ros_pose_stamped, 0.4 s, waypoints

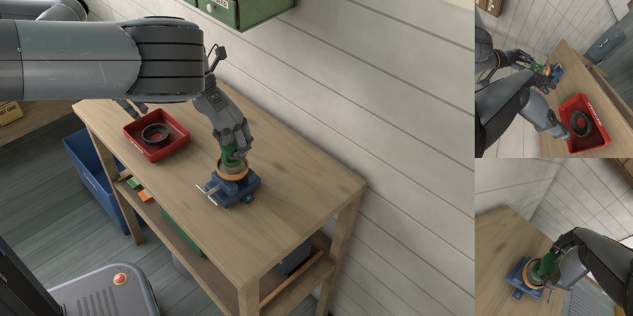R 518 -104 153, 0 0 -100, 29 -96 0, 49, tips 17 13 124, 26 79 125, 6 79 125, -14 43 57. L 343 121 169, 30 14 -94, -41 91 1, 86, tips 17 5 124, 28 -98 125, 6 -98 124, -13 -40 66. Base. Camera 283 -704 788, 26 63 -73, 91 -42 -4
right_pose: {position: {x: 0.5185, y: -0.1043, z: 0.1528}, orientation: {x: 0.989, y: 0.149, z: -0.002, w: 0.002}}
right_gripper: {position: 0.0494}
right_thumb: {thumb_x: 0.0168, thumb_y: 0.0128, thumb_z: 0.1238}
right_index: {index_x: 0.0264, index_y: 0.0787, index_z: 0.1246}
right_middle: {middle_x: 0.0056, middle_y: 0.0787, middle_z: 0.1247}
right_ring: {ring_x: -0.0135, ring_y: 0.0425, ring_z: 0.0566}
left_pose: {position: {x: 0.3434, y: 0.1206, z: 0.1686}, orientation: {x: -0.205, y: 0.964, z: 0.039, w: 0.163}}
left_gripper: {position: 0.0864}
left_thumb: {thumb_x: 0.0166, thumb_y: 0.0049, thumb_z: 0.1239}
left_index: {index_x: 0.0283, index_y: -0.0978, index_z: 0.1247}
left_middle: {middle_x: 0.0056, middle_y: -0.0982, middle_z: 0.1242}
left_ring: {ring_x: -0.0131, ring_y: -0.0403, ring_z: 0.0664}
base: {forward: 0.0000, left: 0.0000, turn_left: 0.000}

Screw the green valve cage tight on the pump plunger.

right_pose: {position: {x: 0.5182, y: -0.1040, z: 0.1541}, orientation: {x: 0.834, y: 0.552, z: 0.000, w: 0.001}}
right_gripper: {position: 0.0513}
right_thumb: {thumb_x: 0.0167, thumb_y: 0.0126, thumb_z: 0.1238}
right_index: {index_x: 0.0263, index_y: 0.0801, index_z: 0.1246}
right_middle: {middle_x: 0.0056, middle_y: 0.0811, middle_z: 0.1247}
right_ring: {ring_x: -0.0135, ring_y: 0.0400, ring_z: 0.0638}
left_pose: {position: {x: 0.3429, y: 0.1200, z: 0.1687}, orientation: {x: -0.206, y: 0.964, z: 0.040, w: 0.162}}
left_gripper: {position: 0.0869}
left_thumb: {thumb_x: 0.0167, thumb_y: 0.0048, thumb_z: 0.1239}
left_index: {index_x: 0.0285, index_y: -0.0982, index_z: 0.1246}
left_middle: {middle_x: 0.0056, middle_y: -0.0987, middle_z: 0.1242}
left_ring: {ring_x: -0.0132, ring_y: -0.0403, ring_z: 0.0665}
base: {forward: 0.0000, left: 0.0000, turn_left: -0.001}
